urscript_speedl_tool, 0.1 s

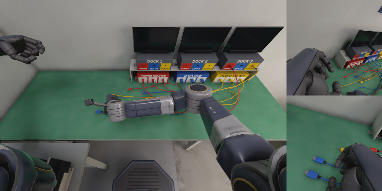R -204 558 321, -46 89 0, 0 0 100, 11, tips 17 29 107, 17 66 108, 6 44 74, -10 40 66, -21 39 60. L -383 269 373, 82 56 -16, -19 0 -98, 12, tips 18 -28 107, 17 -66 108, 6 -43 74, -10 -40 66, -21 -39 59. Base. Head 0 54. Camera 1408, 0 81 59, 100 0 0

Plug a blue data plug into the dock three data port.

speedl(in_tool([0.017, -0.002, 0.028, 0.00, 0.00, 0.00]), a=5) # right
rq_move(224) # right
set_thumb([0.000, 0.000, 0.000]) # right
set_index([0.000, 0.000, 0.000]) # right
set_middle([0.000, 0.000, 0.000]) # right
set_ring([0.000, 0.000, 0.000]) # right
set_little([0.000, 0.000, 0.000]) # right
speedl(in_tool([0.000, 0.000, 0.000, 0.00, 0.00, 0.00]), a=5) # left
rq_move(224) # left
set_thumb([0.000, 0.000, 0.000]) # left
set_index([0.000, 0.000, 0.000]) # left
set_middle([0.000, 0.000, 0.000]) # left
set_ring([0.000, 0.000, 0.000]) # left
set_little([0.000, 0.000, 0.000]) # left
set_base([0.000, 0.000, 0.00])
set_head([0.00, 0.00])
